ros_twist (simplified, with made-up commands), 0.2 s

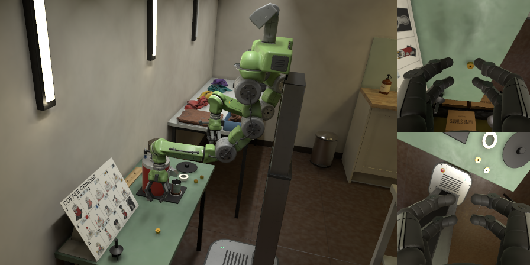R 259 -70 1020, 0 1 -100, 42 -91 0, 20, tips 19 -18 131, 18 18 130, -18 18 130, -18 -18 130. L 436 320 863, -3 19 -98, -99 -14 0, 32, tips 19 24 146, 18 -25 146, -18 -24 146, -18 23 146. Base. Camera -53 1595 1811, 21 -89 -40, -96 -26 7

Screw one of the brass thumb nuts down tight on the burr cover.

right_twist: {linear: {x: 0.000, y: 0.000, z: 0.000}, angular: {x: 0.00, y: 0.00, z: 0.00}}
right_gripper: {position: 0.020}
right_thumb: {thumb_x: 0.000, thumb_y: 0.000, thumb_z: 0.000}
right_index: {index_x: 0.000, index_y: 0.000, index_z: 0.000}
right_middle: {middle_x: 0.000, middle_y: 0.000, middle_z: 0.000}
right_ring: {ring_x: 0.000, ring_y: 0.000, ring_z: 0.000}
left_twist: {linear: {x: -0.079, y: 0.182, z: -0.169}, angular: {x: 0.14, y: 0.03, z: 0.08}}
left_gripper: {position: 0.033}
left_thumb: {thumb_x: 0.000, thumb_y: 0.000, thumb_z: 0.000}
left_index: {index_x: 0.000, index_y: -0.003, index_z: 0.005}
left_middle: {middle_x: 0.000, middle_y: -0.009, middle_z: 0.002}
left_ring: {ring_x: 0.000, ring_y: 0.013, ring_z: 0.000}
cmd_vel: {linear: {x: 0.000, y: 0.000}, angular: {z: 0.00}}
